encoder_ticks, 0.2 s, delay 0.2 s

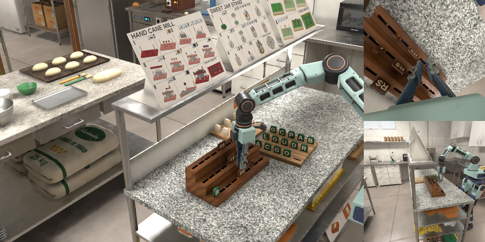R joints 31 60 65 92 -58 67 -14, 565 89 127, 1 1 -100, -88 48 0, 15. Torso joints 434. Base. Camera -120 1228 1046, 58 -66 -48, -76 -65 -4
2400,2730,2784,3095,1388,2805,1892,15,434,0,0,2048

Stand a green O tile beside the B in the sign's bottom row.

2536,2686,2763,3163,1412,2761,1996,15,434,0,0,2048
